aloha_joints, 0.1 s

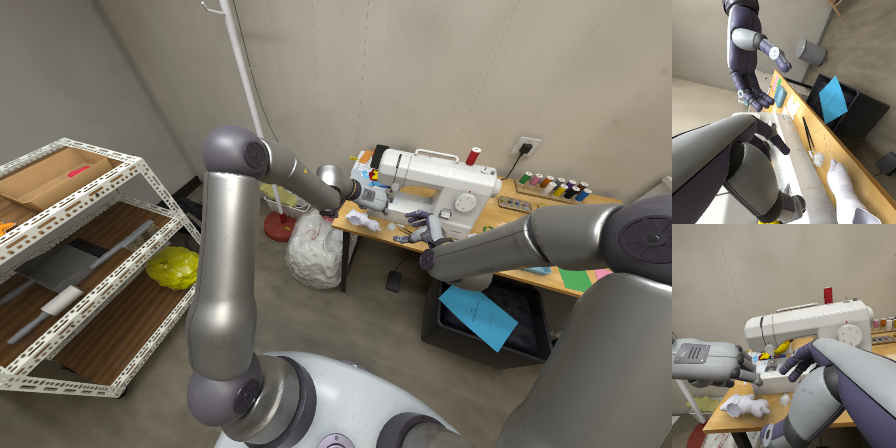R joints -21 35 133 8 -45 31, 528 -32 898, 30 68 -67, 95 -27 15, 73, tips 17 7 137, 27 98 138, 5 96 138, -16 96 134. L joints -5 40 112 -79 -22 -18, 617 74 862, 58 -6 -81, 0 100 -7, 33, tips 17 -13 137, 26 -89 138, 5 -36 99, -11 -31 88. Camera 43 25 1440, 61 21 -77, 33 -94 0
[-0.079, 0.707, 1.960, -1.371, -0.381, -0.321, 0.31, 0.017, -0.013, 0.137, 0.026, -0.089, 0.138, 0.005, -0.036, 0.099, -0.011, -0.031, 0.088, -0.369, 0.616, 2.324, 0.143, -0.794, 0.539, 0.69, 0.017, 0.007, 0.137, 0.027, 0.098, 0.138, 0.005, 0.096, 0.138, -0.016, 0.096, 0.134]

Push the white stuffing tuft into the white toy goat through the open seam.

[-0.042, 0.757, 1.952, -1.528, -0.493, -0.326, 0.27, 0.017, -0.016, 0.137, 0.026, -0.084, 0.138, 0.005, -0.037, 0.099, -0.011, -0.031, 0.087, -0.423, 0.663, 2.320, 0.342, -0.916, 0.449, 0.65, 0.017, 0.009, 0.137, 0.027, 0.095, 0.138, 0.005, 0.093, 0.138, -0.016, 0.093, 0.134]
